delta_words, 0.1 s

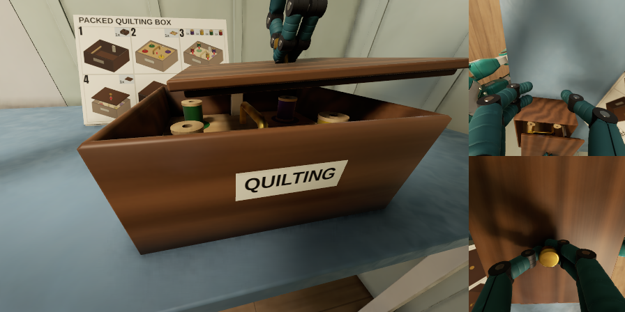R 71 -12 269, 2 100 1, 19 1 -98, 3, tips 0 -13 144, 12 5 145, -12 9 146. L -312 -31 133, 25 97 7, -27 0 96, 44, tips 0 31 146, 12 -30 147, -12 -30 147. Base. Head -25 32. Camera 159, 0 52 85, 100 0 0

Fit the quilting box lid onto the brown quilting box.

R left 33 near 30 tipaway 0 close 3t500521489i500488494m500481492 L right 0 tipaway 0 close 1t500500500i500500500m500500500 B500500500 E500500
